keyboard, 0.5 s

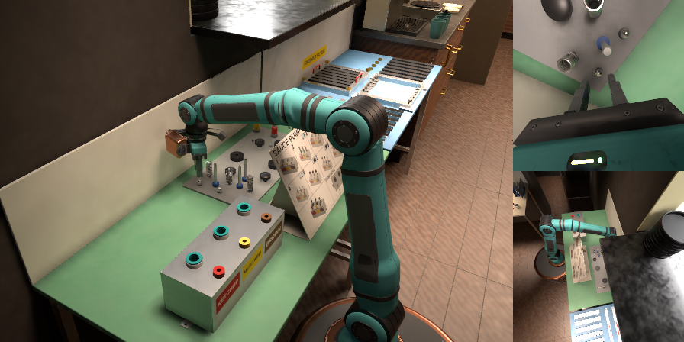R -176 798 1230, 1 100 -1, 26 -1 -97, 34. Base. Camera 1666, 2 54 84, 100 -3 0

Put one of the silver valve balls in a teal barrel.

> f1
